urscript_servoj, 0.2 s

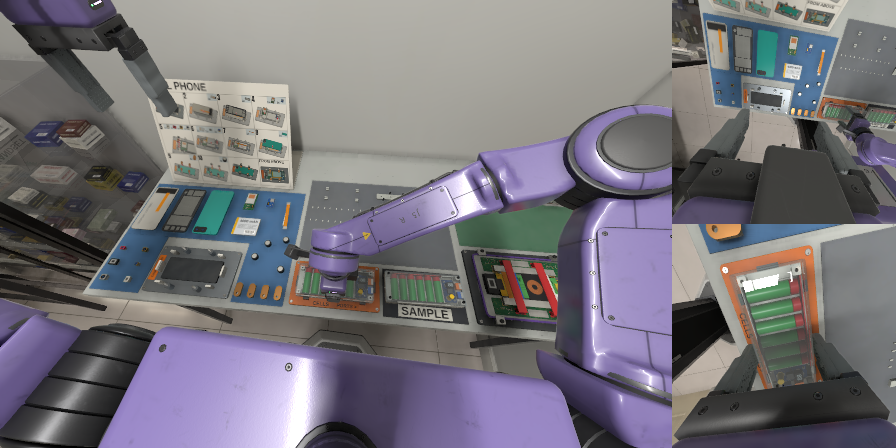R joints 116 8 67 125 78 73 -2, 289 31 849, 7 1 -100, 100 2 7, 75. L joints 170 55 41 94 6 -143 84, 406 346 1199, 0 0 -100, 0 -100 0, 94. Torso joints 681. Base. Head 7 58. Camera 118 9 1382, 53 7 -85, 12 -99 0
servoj([2.0196, 0.1470, 1.1751, 2.1732, 1.3537, 1.2791, -0.0325]) # right
rq_move(51) # right
servoj([2.9626, 0.9530, 0.7176, 1.6482, 0.1016, -2.4944, 1.4720]) # left
rq_move(0) # left
set_torso([0.681])
set_base([0.000, 0.000, 0.0000])
set_head([0.1238, 1.0112])

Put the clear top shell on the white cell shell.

servoj([2.0171, 0.1447, 1.1686, 2.1675, 1.3460, 1.2743, -0.0320]) # right
rq_move(67) # right
set_base([0.000, 0.000, 0.0004])
